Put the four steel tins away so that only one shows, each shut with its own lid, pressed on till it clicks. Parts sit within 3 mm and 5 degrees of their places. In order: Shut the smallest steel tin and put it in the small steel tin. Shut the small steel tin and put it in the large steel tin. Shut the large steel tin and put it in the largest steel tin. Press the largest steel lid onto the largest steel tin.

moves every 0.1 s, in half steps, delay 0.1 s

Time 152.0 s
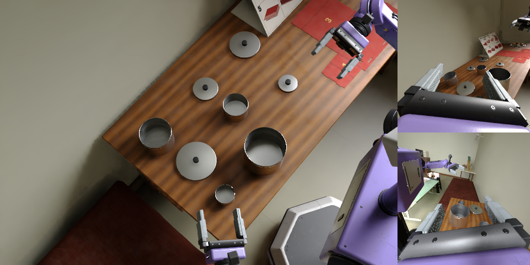C568 R576787414433513427429463559094e673820411 L494792310487507599592539510094e548811190

hold
R500498500
R498494499498500503500
R498484499493500507500e508490498
R497474498488502511500e512486496
R493460500482504517500e518478495
R490448505475508520500e520472494
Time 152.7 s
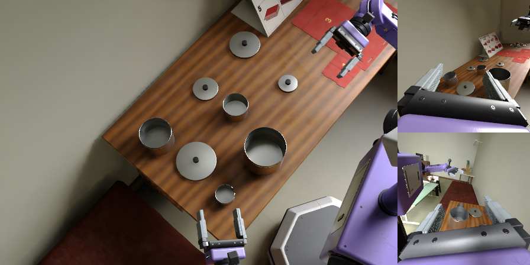C568 R575783413432505427431462562094e675819411 L494792310487507599592539510094e548811190

R485440512469512526500e523464493
R479434525464518527500e526458493
R472432539461524527500e528450494
R463434557458534525500e525444495
R453446577457542520500e524438496
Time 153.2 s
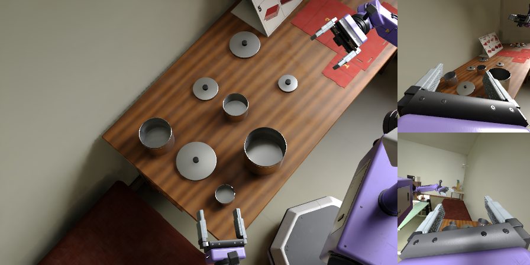C568 R571770419425475439447468578094e680810410 L494792310487507599592539510094e548811190

R444464595454552513500e521434497
R436492611454560501500e517430499
R431528622455566488500e509424504
R430568628458568473500e505424508
R432610625460568458500e495426511 Le500502500
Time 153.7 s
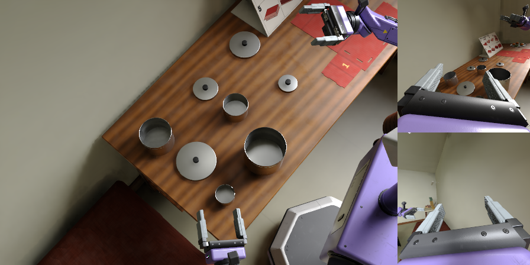C568 R558769441409463483483495598094e682795411 L494792310487507599592539510094e548811190

R440650611461564442500e489430514 Le500500500
R456686591465556428500e486434515
R474712562467546417500e475440520
R487706532477534414500
R494682506488520414500e472468525
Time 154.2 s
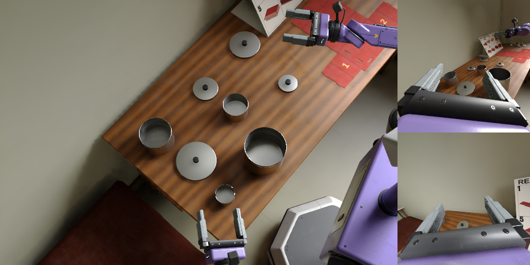C568 R549804458403509523524515596094e679782414 L494792310487507599592539510094e548811190

R503654485496508417500e468482527
R511632469499496423500e467486526
R518616457498490430500
R524602451496484436500
R526588448495482442500
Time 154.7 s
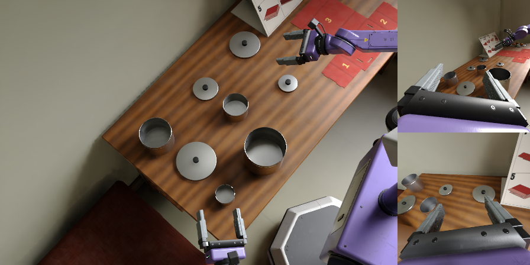C568 R551832453421557522529502596094e673780419 L494792310487507599592539510094e548811190

R527572451494482451500
R525556454493482460500
R522542462493486470500
R516528472495488478500
R511518483
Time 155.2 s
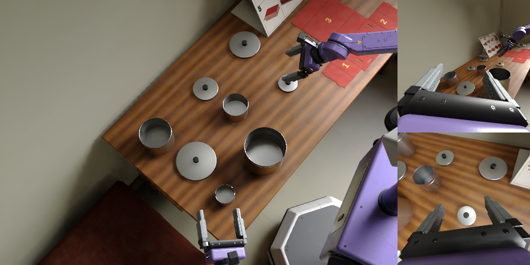C568 R556844444438577511518500598094e670780422 L494792310487507599592539510094e548811190

hold
hold
R501500498
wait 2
R502528501500500500460
R503558502500500500460
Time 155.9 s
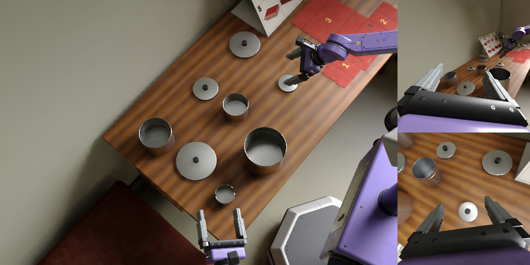C568 R556845443440579510516500599091e669780422 L494792310487507599592539510094e548811190

R503584502500500500469
R503592502
R502586501
R503572499
R503548499
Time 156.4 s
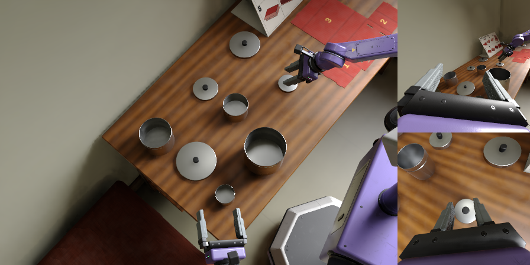C568 R557861443440579510516500599045e666784426 L494792310487507599592539510094e548811190

R501528498
R500512500
hold
hold
hold
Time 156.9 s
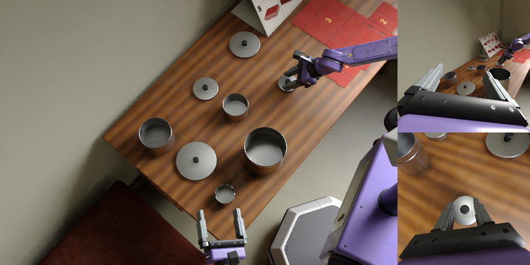C568 R557866443440579510516500599045e665785426 L494792310487507599592539510094e548811190

hold
R500500500500500500460
R500500500500500500460
R500500500500500500463
hold
R500484500e501486498
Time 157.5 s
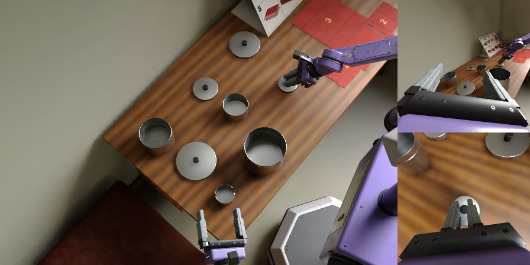C568 R557866443440579510516500599019e665785426 L494792310487507599592539510094e548811190

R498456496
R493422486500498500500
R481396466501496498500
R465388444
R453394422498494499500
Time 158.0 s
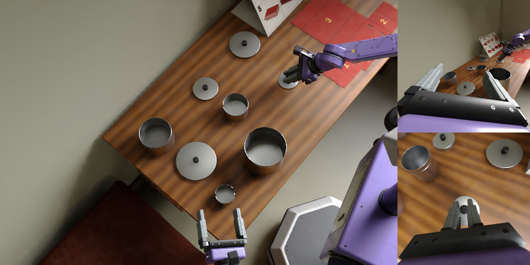C568 R554851439440579509515500599019e667782425 L494792310487507599592539510094e548811190

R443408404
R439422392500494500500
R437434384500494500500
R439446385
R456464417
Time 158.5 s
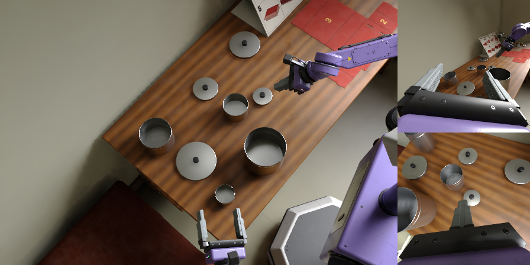C568 R542835418440580507511500599000e658788430 L494792310487507599592539510094e548811190

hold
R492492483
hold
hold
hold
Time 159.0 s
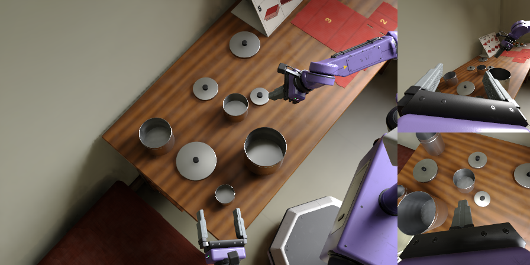C568 R539833412440580507511500599000e653790433 L494792310487507599592539510094e548811190

R491514518500496500540
R482532536500494500540
R471552557500490500540
R464566572500486500521
R461576575500484500500
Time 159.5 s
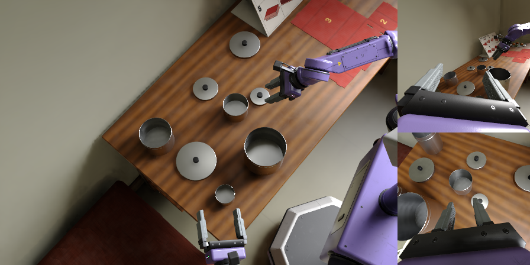C568 R535839419440580503506500600055e651792433 L494792310487507599592539510094e548811190

R465582570502484501500
R473574554501486503500
R483564534502490501500
R491542518
R496522509502496501500
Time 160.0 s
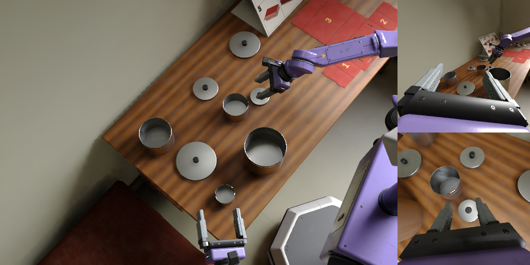C568 R530853430439580498497500600055e646796435 L494792310487507599592539510094e548811190

hold
hold
R500502500
hold
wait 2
R502526501500500500490
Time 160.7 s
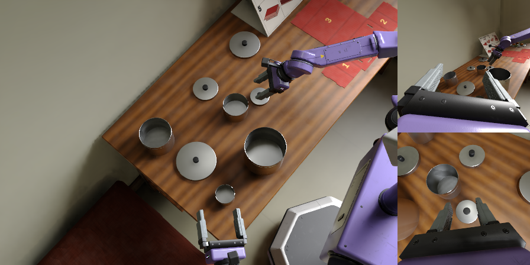C568 R530855430439579498496500600055e646796435 L494792310487507599592539510094e548811190

R502550504
R504562505
R502556504
R502542501
R501526498
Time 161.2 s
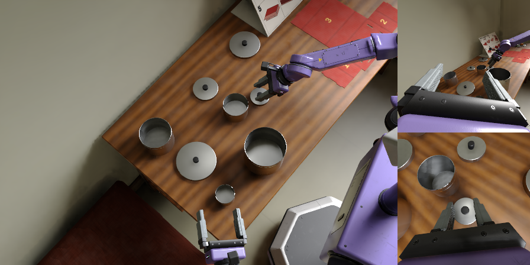C568 R530864431439579498496500600045e644799435 L494792310487507599592539510094e548811190

R501514498
hold
hold
hold
R500500500498500499460
R500500500498500499460
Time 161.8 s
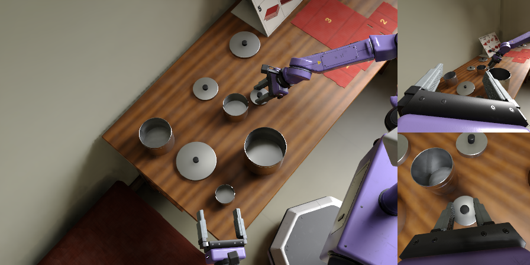C568 R530866431439579498496500600045e644799435 L494792310487507599592539510094e548811190

R499500502500500500464
hold
R500486500
R500460500
R501426498
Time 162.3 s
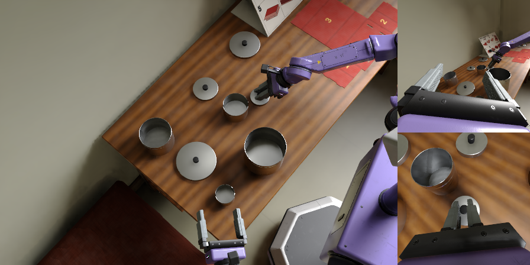C568 R530866431439579497496500600019e645798435 L494792310487507599592539510094e548811190

R503396492500502500500
R507382481
R511376464
R514386440
R516402415
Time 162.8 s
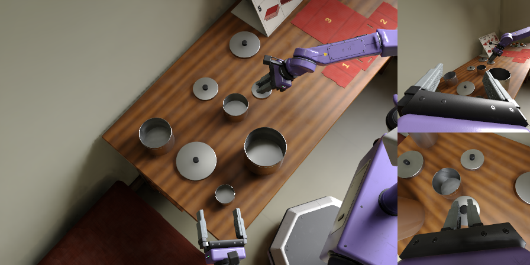C568 R531844427439579498497500600019e649793434 L494792310487507599592539510094e548811190

R511426393
R502446378e469510508 Le499500502
R486458370498502499500
R474466370
R461466373
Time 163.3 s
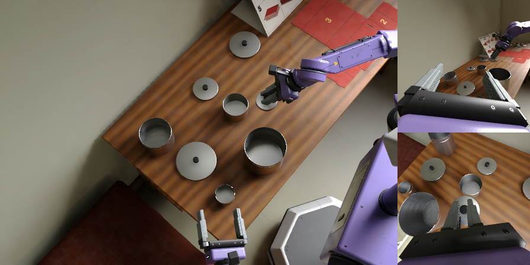C568 R532831405439580498497500600019e641794436 L494792310487507599592539510094e548811190

R448466377
R437468379
R429468385e338516486
R420474392
R410480400499502502500
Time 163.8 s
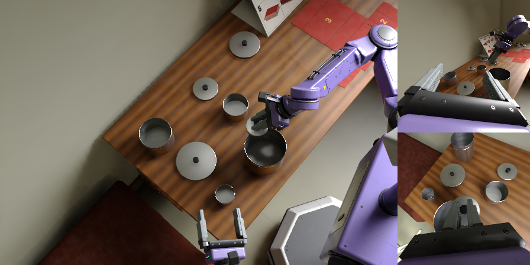C568 R520824380440580498498500600019e611798436 L494792310486507599592539510094e548811190

R409500413
R412528429
R426560448
R446590465
R467600481e480554475
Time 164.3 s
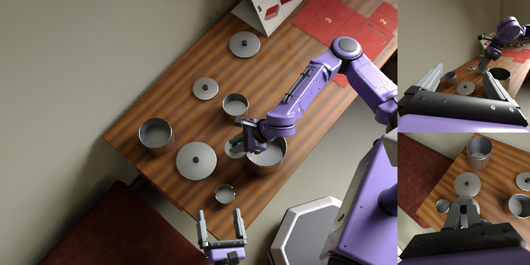C568 R503828365440580499499500600019e589801427 L494792310487507599592539510094e548811190

R484594492e496552483
R494570498e504540491
R499544502
R499520502500502500500
hold
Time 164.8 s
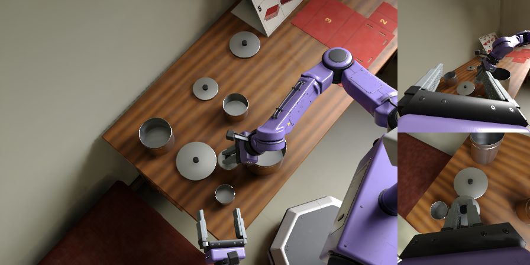C568 R499843363439579499499501600019e589809425 L494792310487507599592539510094e548811190

hold
hold
hold
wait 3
R497500472
R493502441
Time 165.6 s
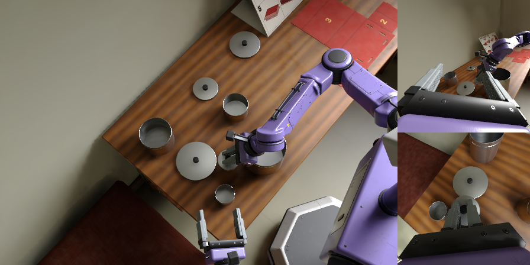C568 R499844362439580499500501600019e588809425 L494792310487507599592539510094e548811190

R487510406
R482518387
R483534389
R487546406e447528435
R492550438
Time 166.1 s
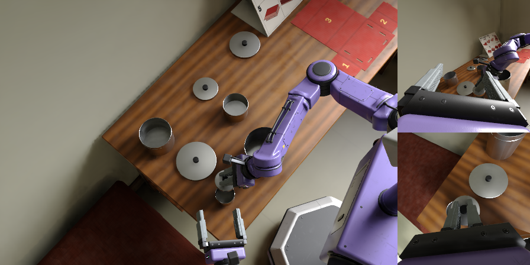C568 R496849342440580500500500600019e575810413 L494792310487507599592539510094e548811190

R496548466
R499540487
R500534496
R501530498
R500524500
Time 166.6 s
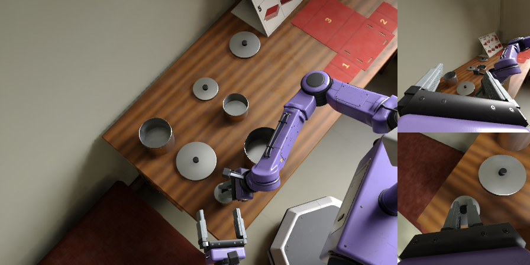C568 R495857338439580499500501600019e574815409 L494792310487507599592539510094e548811190

R500516500
hold
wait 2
R502514501
R502520501
R502524501
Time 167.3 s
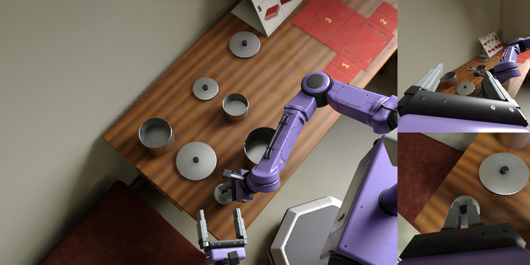C568 R495858338439579499500500600019e574816409 L494792310487507599592539510094e548811190

R500526500
hold
R500526500
R500526500500500496500
hold
hold
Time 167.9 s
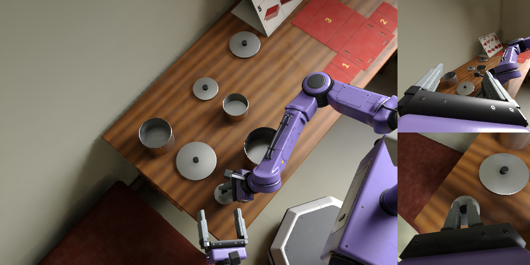C568 R495859338437578500500500600019e574816409 L495792310487507599592539510094e548811190

R500502500
R499478502
R495454516500504496500
R486432536501506498500
R482430569500510500500
R479438596500514500500
